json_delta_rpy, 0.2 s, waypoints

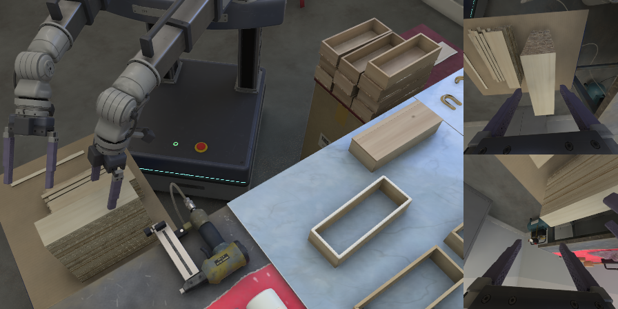R 757 -183 321, 74 3 -67, -4 100 0, 80. L 716 -47 256, 23 -25 -94, 73 68 0, 80. Camera 1214 327 1113, -60 -10 -80, -16 99 0

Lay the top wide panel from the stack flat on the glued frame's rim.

{"right": {"position": {"x": -0.1, "y": 0.4, "z": -1.2}, "rotation": {"roll": 0.0, "pitch": 0.2, "yaw": 0.0}}, "left": {"position": {"x": -0.3, "y": -0.2, "z": -1.1}}}
